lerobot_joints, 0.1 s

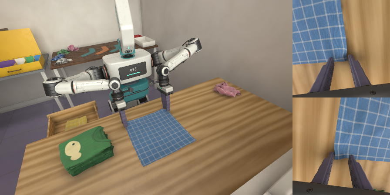R joints 112 51 -103 129 -88 83 -10, 389 -183 819, 20 -1 -98, 98 -4 20, 38. L joints 121 34 -112 123 -81 72 -8, 399 112 821, 20 -1 -98, -98 4 -20, 38. Torso joints 194. Base. Camera 1015 -308 1450, -74 33 -59, 45 89 -6
{"right_j1.pos": 112.3, "right_j2.pos": 50.5, "right_j3.pos": -102.9, "right_j4.pos": 129.2, "right_j5.pos": -87.7, "right_j6.pos": 82.6, "right_j7.pos": -10.0, "right_grip.pos": 30, "left_j1.pos": 121.5, "left_j2.pos": 33.6, "left_j3.pos": -112.3, "left_j4.pos": 122.6, "left_j5.pos": -81.4, "left_j6.pos": 71.8, "left_j7.pos": -7.9, "left_grip.pos": 30, "t1.pos": 194.2, "forward.pos": 0.0, "left.pos": 0.0, "turn_left.pos": 0.0}

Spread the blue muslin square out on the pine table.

{"right_j1.pos": 113.3, "right_j2.pos": 49.8, "right_j3.pos": -101.4, "right_j4.pos": 126.7, "right_j5.pos": -83.0, "right_j6.pos": 84.6, "right_j7.pos": -12.6, "right_grip.pos": 33, "left_j1.pos": 121.9, "left_j2.pos": 33.9, "left_j3.pos": -110.6, "left_j4.pos": 120.2, "left_j5.pos": -76.8, "left_j6.pos": 74.1, "left_j7.pos": -11.2, "left_grip.pos": 33, "t1.pos": 194.3, "forward.pos": 0.0, "left.pos": 0.0, "turn_left.pos": 0.0}
